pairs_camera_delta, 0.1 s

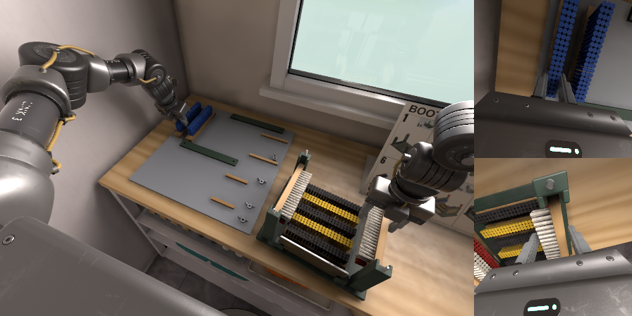R 344 152 551, 1 66 75, 86 39 -34, 58. L -217 -143 888, 14 39 91, 90 32 -28, 20. Base. Camera 630, 0 -66 -76

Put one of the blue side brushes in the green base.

R: position x=+0 y=-10 z=-11 | L: position x=+0 y=-10 z=-12 rotation rx=+0.1 ry=+0.0 rz=+0.0 grip=-20 | base forward=+0 left=+0 turn_left=+0.0
